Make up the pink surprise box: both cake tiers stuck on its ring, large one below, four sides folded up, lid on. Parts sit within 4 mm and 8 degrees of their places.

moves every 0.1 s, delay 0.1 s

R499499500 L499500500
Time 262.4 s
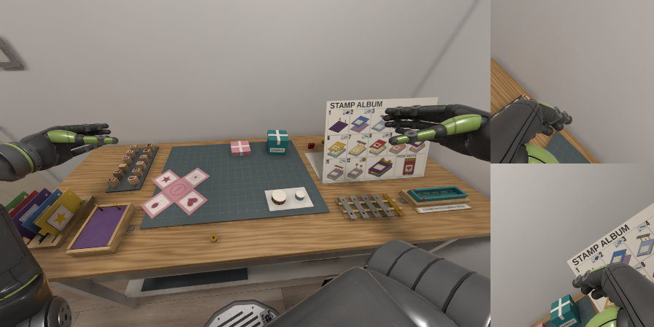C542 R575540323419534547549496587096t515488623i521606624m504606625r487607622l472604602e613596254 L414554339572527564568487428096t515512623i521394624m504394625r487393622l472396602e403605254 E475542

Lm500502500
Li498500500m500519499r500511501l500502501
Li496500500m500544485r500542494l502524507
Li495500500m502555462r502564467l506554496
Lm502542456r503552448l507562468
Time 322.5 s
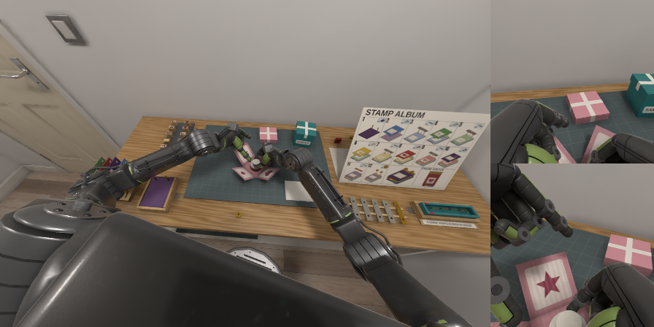C555 R513642351447585500501500600015t515526624i515567625m506545563r490543556l478541551e575613259 L505621356566575498497500400070t515510623i515396624m507456574r490460566l478461560e405598299 E519555

R505485498501502501500t500492500i500508500m500499505r500498503l500499501 L525492543501500506500e539494533
R510472497502505503500t500494500i500506500m500499506r500499503l500498505 L525496543500500505500
R515470492502510505500m500500507r500498507l500499504 L525499543500500505500
R518474487502513506500m500500506r500500504 L525504542501500506500
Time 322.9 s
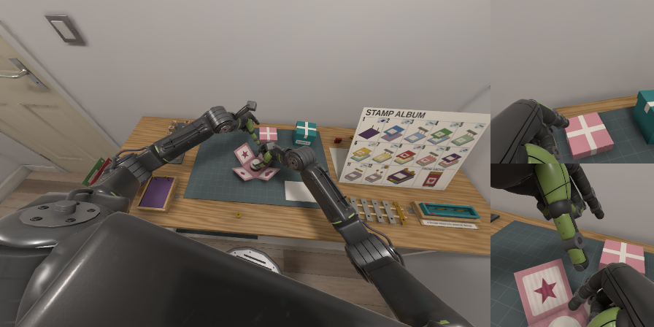C555 R515636350445584503504499600025t515519624i515575625m506544567r490542558l478540553e576614258 L515619374559581498497500400071t515512623i515396624m507456574r490460566l478461560e421597312 E519555

R519486481503515508500m500500505r500500504l501500502 L523515538501500506500
R519497478503516508500r500500502e504516464 L519525534501500506500
R519503476503516508500m500500502r500500502l500500502 L515530527501500505500
R518504476503516508500r500500502l500500502 L511530520501500504500
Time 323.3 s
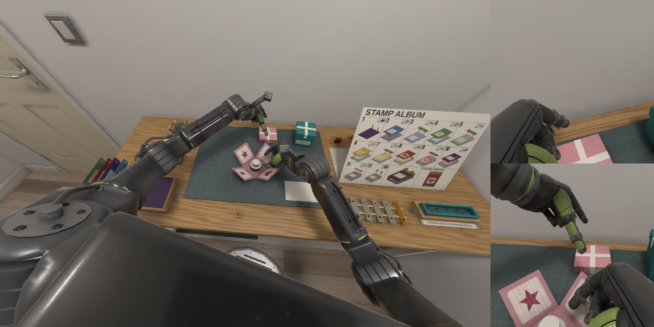C555 R522630344439577519526496596026t515518624i515575625m506544573r490541563l479540557e578619246 L525625392552585497496500400071t515512623i515396624m507456574r490460566l478461560e439593319 E519555

R517505476503516509500r500500502 L506526510501499503500
R517505476503517508500r500499501 L501519503
R517505476503517508500r500499501l500500501 L499511499
R517505477503516508500 L499504498
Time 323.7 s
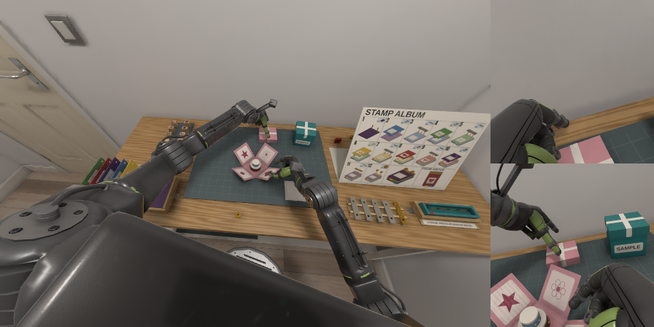C555 R530631334437568538549497587026t515518624i515575625m506544574r490541566l478540559e574625226 L528636398548588498496500400071t515512623i515396624m507456574r490460566l478461560e448594320 E519555

R515507480503515507500
R511510485503513506500l501499501e478503469
R503513493502509505500e486501483 L500499500
R497515500501505503500e494501496
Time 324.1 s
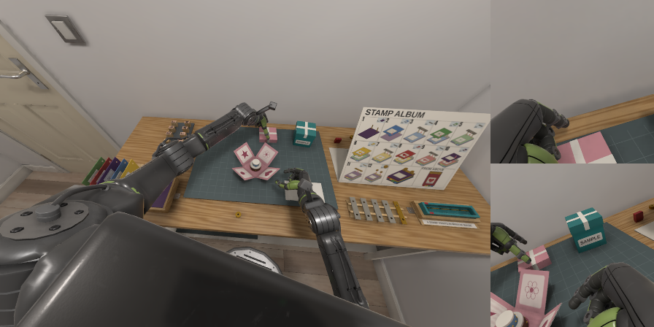C555 R536634327441559555567499574026t515518624i515575625m506544574r490540566l478539559e565628210 L528637398548588498496500400071t515512623i515396624m507456574r490460566l478461560e448594320 E519555

R496510502e498500501
R498503500500501500500e500500501
hold
hold
